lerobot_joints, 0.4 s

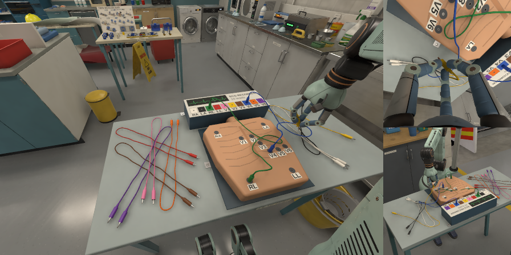R joints 44 -1 95 16 73 -51, 356 -259 147, 13 2 -99, 99 6 13, 12, tips 0 -20 147, 11 1 146, -11 1 146. Torso joints 86. Base. Head -13 46. Camera 80 192 484, 68 -16 -72, -22 -97 0
{"j1.pos": 44.1, "j2.pos": -0.9, "j3.pos": 95.1, "j4.pos": 15.5, "j5.pos": 72.6, "j6.pos": -50.7, "grip.pos": 9, "thumb_x.pos": 0.0, "thumb_y.pos": -20.2, "thumb_z.pos": 146.8, "index_x.pos": 11.3, "index_y.pos": 0.8, "index_z.pos": 146.0, "middle_x.pos": -10.8, "middle_y.pos": 0.6, "middle_z.pos": 145.7, "t1.pos": 86.5, "forward.pos": 0.0, "left.pos": 0.0, "turn_left.pos": 0.0, "pan.pos": -12.9, "tilt.pos": 45.8}

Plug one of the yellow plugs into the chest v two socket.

{"j1.pos": 40.2, "j2.pos": -11.5, "j3.pos": 107.3, "j4.pos": 19.5, "j5.pos": 60.5, "j6.pos": -35.0, "grip.pos": 0, "thumb_x.pos": 0.0, "thumb_y.pos": -20.6, "thumb_z.pos": 146.8, "index_x.pos": -6.7, "index_y.pos": -1.2, "index_z.pos": 137.3, "middle_x.pos": 6.5, "middle_y.pos": -1.2, "middle_z.pos": 137.3, "t1.pos": 86.5, "forward.pos": 0.0, "left.pos": 0.0, "turn_left.pos": 0.0, "pan.pos": -12.8, "tilt.pos": 45.8}
